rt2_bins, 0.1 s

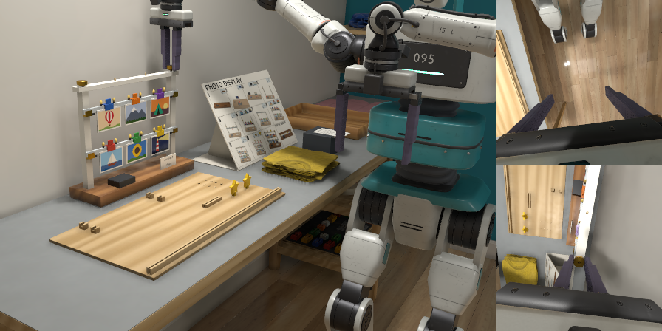R 165 -750 330, 0 -2 -100, -1 -100 2, 27. L 440 -5 262, 0 0 -100, 0 100 0, 128. Base. Camera 1472 332 574, -81 -49 -31, -53 85 3

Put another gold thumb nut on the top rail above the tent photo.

0 128 128 128 128 128 128 176 128 128 128 128 128 128 0 128 128 128
